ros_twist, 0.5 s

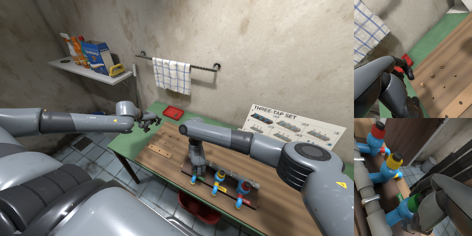R 408 75 106, 0 2 -100, -83 -56 -1, 48, tips 17 15 124, 26 79 125, 6 79 124, -13 40 66. L 456 388 182, 1 0 -100, -99 16 -1, 22, tips 17 -19 107, 26 -73 109, 6 -44 74, -13 -40 66. Base. Camera 122 40 704, 63 35 -70, 48 -88 0

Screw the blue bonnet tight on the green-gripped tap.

right_twist: {linear: {x: 0.001, y: -0.001, z: -0.001}, angular: {x: 0.00, y: 0.00, z: -0.11}}
right_gripper: {position: 0.038}
right_thumb: {thumb_x: 0.000, thumb_y: 0.010, thumb_z: 0.000}
right_index: {index_x: -0.002, index_y: -0.016, index_z: 0.000}
right_middle: {middle_x: 0.000, middle_y: -0.009, middle_z: 0.002}
right_ring: {ring_x: 0.000, ring_y: 0.000, ring_z: 0.000}
left_twist: {linear: {x: 0.000, y: 0.000, z: 0.000}, angular: {x: 0.00, y: 0.00, z: 0.00}}
left_gripper: {position: 0.022}
left_thumb: {thumb_x: 0.000, thumb_y: 0.000, thumb_z: 0.000}
left_index: {index_x: 0.000, index_y: 0.000, index_z: 0.000}
left_middle: {middle_x: 0.000, middle_y: 0.000, middle_z: 0.000}
left_ring: {ring_x: 0.000, ring_y: 0.000, ring_z: 0.000}
cmd_vel: {linear: {x: 0.000, y: 0.000}, angular: {z: 0.000}}
